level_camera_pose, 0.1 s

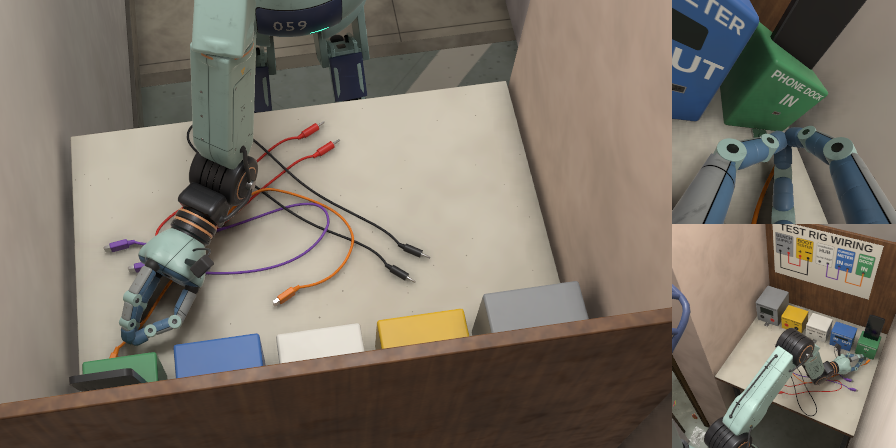R -279 1282 475, -45 21 -87, -89 -20 42, 0, tips 0 -4 145, 8 4 147, -8 4 146. Base. Camera 1328, -1 90 45, 100 1 0
R430821369455521413411480542000t500500500i500500500m500500500 B500500500

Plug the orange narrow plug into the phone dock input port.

R431820370t500502499i492496496m507497496
